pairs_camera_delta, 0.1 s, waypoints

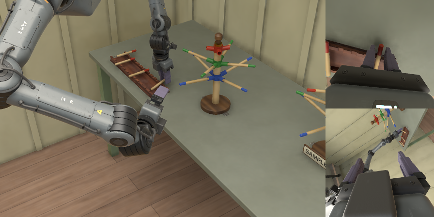R -15 -9 1268, 25 -43 87, -32 81 49, 94. L 12 -137 2076, 14 74 66, 62 45 -64, 27. Base. Camera 1156, -3 -80 -59

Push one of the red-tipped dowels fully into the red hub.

R: position x=+0 y=+1 z=+1 | L: position x=+0 y=+1 z=+0 rotation rx=-0.5 ry=-0.2 rz=+0.1 grip=-27 | base forward=+0 left=+0 turn_left=+0.0
